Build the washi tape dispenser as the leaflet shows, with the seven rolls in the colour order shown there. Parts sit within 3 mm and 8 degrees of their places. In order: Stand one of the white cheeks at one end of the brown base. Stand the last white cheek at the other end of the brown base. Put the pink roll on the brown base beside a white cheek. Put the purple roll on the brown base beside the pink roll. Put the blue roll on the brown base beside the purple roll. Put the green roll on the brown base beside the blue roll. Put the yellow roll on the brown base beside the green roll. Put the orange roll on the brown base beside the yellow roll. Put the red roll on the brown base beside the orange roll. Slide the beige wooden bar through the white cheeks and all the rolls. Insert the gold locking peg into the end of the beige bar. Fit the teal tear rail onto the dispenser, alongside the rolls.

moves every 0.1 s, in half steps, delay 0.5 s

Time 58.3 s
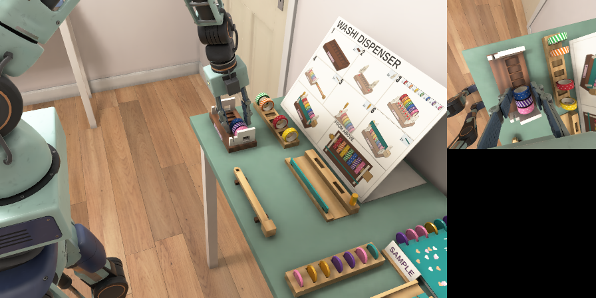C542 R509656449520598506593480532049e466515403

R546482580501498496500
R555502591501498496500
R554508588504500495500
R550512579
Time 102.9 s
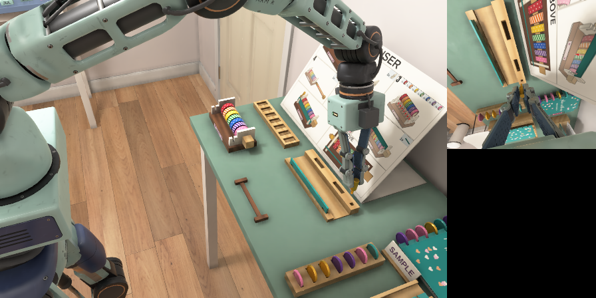C542 R569643387511594468594500533013e494534372

R435494583
R438494580e480496540
R438494580e481500538
R438494580e480504542
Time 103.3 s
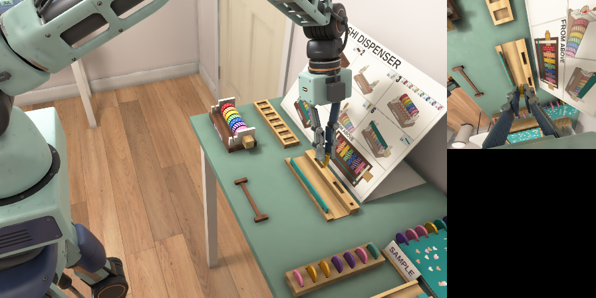C542 R555640404511594468594500533013e490529379

R437494582
R437494582
R439494582
R437494582
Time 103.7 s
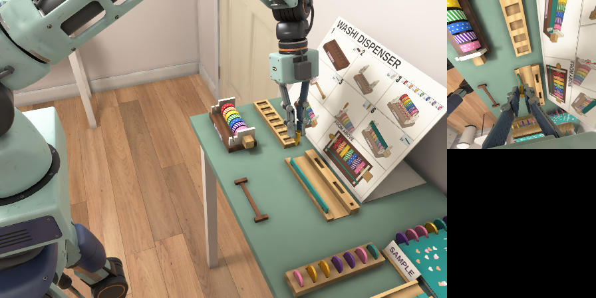C542 R540639425511594468595500533013e483526391

R437494582
R438494580e477524545
R438494580
R440494581499502502500
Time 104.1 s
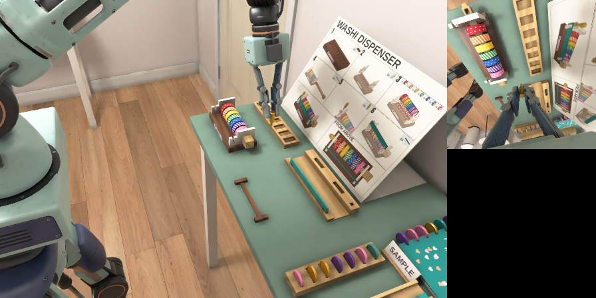C542 R526637443511594468595500533013e477528401

R439496582
R444504573
R461524549
R478542527
